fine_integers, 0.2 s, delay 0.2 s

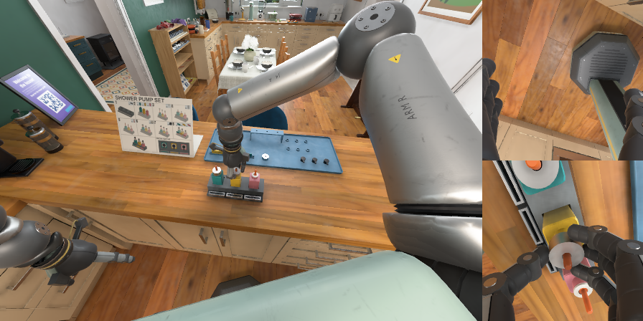R 528 -82 1071, 8 -7 -99, 83 -55 10, 30, tips 0 -21 145, 23 14 145, 0 27 147, -23 15 145. L 299 361 1039, 0 0 -100, 0 -100 0, 126, tips 0 76 145, 23 -74 147, 0 -74 147, -23 -74 147. Base. Camera 131 -15 1588, 65 -15 -75, -22 -98 0
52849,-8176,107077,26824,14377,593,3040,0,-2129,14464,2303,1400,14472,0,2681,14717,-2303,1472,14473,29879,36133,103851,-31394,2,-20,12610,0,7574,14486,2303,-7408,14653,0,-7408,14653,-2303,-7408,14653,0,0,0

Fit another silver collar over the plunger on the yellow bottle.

52956,-7967,106321,29317,8111,332,1557,0,-967,14101,2303,1277,14399,0,740,14135,-2303,1460,14478,29879,36160,103839,-31393,2,-19,12610,0,7576,14485,2303,-7409,14653,0,-7409,14653,-2303,-7409,14653,-3,-17,-1
